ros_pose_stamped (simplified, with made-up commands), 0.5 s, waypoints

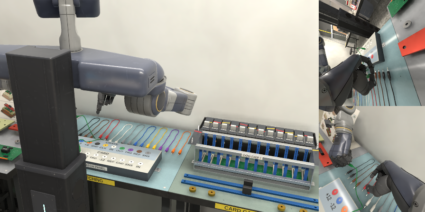R 454 156 155, -18 27 -95, 89 45 -3, 12, tips 15 28 124, 15 66 125, 6 44 75, -10 40 66, -22 39 60. L 445 294 88, 21 -40 -89, 90 44 1, 0, tips 17 -39 106, 23 -52 107, 7 -45 63, -10 -43 56, -22 -42 51. Base. Camera -829 -551 787, 88 28 -39, 31 -95 1
right_pose: {position: {x: 0.4536, y: 0.1556, z: 0.1547}, orientation: {x: -0.518, y: -0.839, z: -0.072, w: 0.149}}
right_gripper: {position: 0.0122}
right_thumb: {thumb_x: 0.0152, thumb_y: 0.0277, thumb_z: 0.1245}
right_index: {index_x: 0.0149, index_y: 0.0663, index_z: 0.1253}
right_middle: {middle_x: 0.0062, middle_y: 0.0436, middle_z: 0.0745}
right_ring: {ring_x: -0.0103, ring_y: 0.0404, ring_z: 0.0662}
right_little: {little_x: -0.0217, little_y: 0.0388, little_z: 0.0595}
left_pose: {position: {x: 0.4450, y: 0.2938, z: 0.0882}, orientation: {x: 0.517, y: 0.824, z: -0.118, w: 0.199}}
left_gripper: {position: 0.0000}
left_thumb: {thumb_x: 0.0172, thumb_y: -0.0386, thumb_z: 0.1064}
left_index: {index_x: 0.0229, index_y: -0.0516, index_z: 0.1074}
left_middle: {middle_x: 0.0065, middle_y: -0.0451, middle_z: 0.0629}
left_ring: {ring_x: -0.0104, ring_y: -0.0426, ring_z: 0.0561}
left_little: {little_x: -0.0218, little_y: -0.0417, little_z: 0.0513}
base: {forward: 0.0000, left: 0.0000, turn_left: 0.000}

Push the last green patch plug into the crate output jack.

right_pose: {position: {x: 0.4850, y: 0.1928, z: 0.1491}, orientation: {x: -0.517, y: -0.786, z: -0.131, w: 0.311}}
right_gripper: {position: 0.0125}
right_thumb: {thumb_x: 0.0152, thumb_y: 0.0269, thumb_z: 0.1240}
right_index: {index_x: 0.0154, index_y: 0.0670, index_z: 0.1251}
right_middle: {middle_x: 0.0057, middle_y: 0.0437, middle_z: 0.0738}
right_ring: {ring_x: -0.0104, ring_y: 0.0407, ring_z: 0.0657}
right_little: {little_x: -0.0211, little_y: 0.0390, little_z: 0.0593}
left_pose: {position: {x: 0.4643, y: 0.2796, z: 0.0977}, orientation: {x: 0.428, y: 0.817, z: -0.175, w: 0.345}}
left_thumb: {thumb_x: 0.0184, thumb_y: -0.0455, thumb_z: 0.1029}
left_index: {index_x: 0.0210, index_y: -0.0453, index_z: 0.1028}
left_middle: {middle_x: 0.0065, middle_y: -0.0450, middle_z: 0.0624}
left_ring: {ring_x: -0.0108, ring_y: -0.0427, ring_z: 0.0554}
left_little: {little_x: -0.0212, little_y: -0.0417, little_z: 0.0520}
base: {forward: 0.0001, left: 0.0000, turn_left: 0.000}
